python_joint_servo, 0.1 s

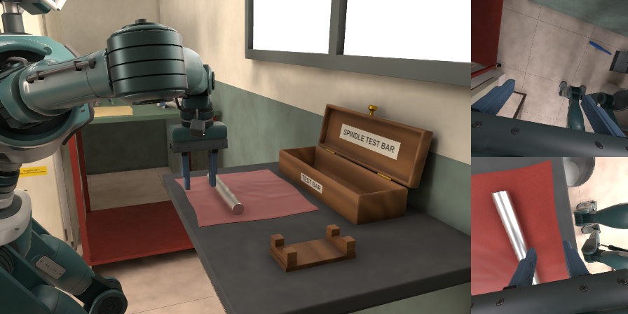R joints 113 61 -114 129 -84 80 -20, 347 -230 41, 0 0 -100, -100 9 0, 43. L joints 86 -21 68 103 89 111 99, 407 407 123, 0 0 -100, 0 -100 0, 110. Torso joints 344. Base. Camera 112 -974 328, 37 88 -29, 92 -39 -1
right.servo_j([1.977, 1.062, -1.991, 2.255, -1.458, 1.404, -0.342])
right.gripper.move(0.043)
left.servo_j([1.500, -0.374, 1.193, 1.800, 1.555, 1.929, 1.725])
left.gripper.move(0.110)
torso.move(0.344)
base.move(0.000, 0.000, 0.000)

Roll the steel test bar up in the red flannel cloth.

right.servo_j([1.969, 1.059, -2.031, 2.273, -1.489, 1.369, -0.323])
left.servo_j([1.499, -0.374, 1.194, 1.802, 1.557, 1.928, 1.723])
